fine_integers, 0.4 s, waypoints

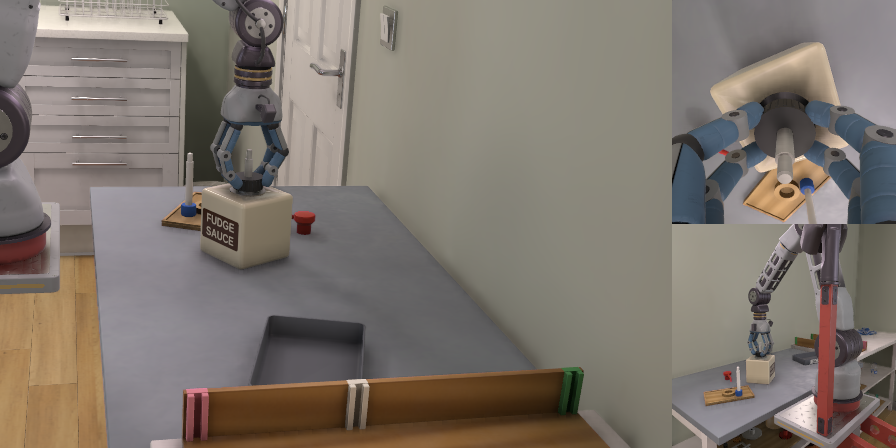R 709 -1 137, 0 0 -100, -98 -17 0, 31, tips 19 -23 146, 18 25 146, -18 23 146, -18 -22 147. Camera 424 -1521 600, 26 91 -33, 96 -25 7
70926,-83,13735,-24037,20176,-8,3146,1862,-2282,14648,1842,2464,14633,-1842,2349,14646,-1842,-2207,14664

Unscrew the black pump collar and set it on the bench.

70911,-77,13228,-26246,17184,-21,1573,1794,-437,14028,1842,-79,13698,-1842,-110,13701,-1842,225,13730
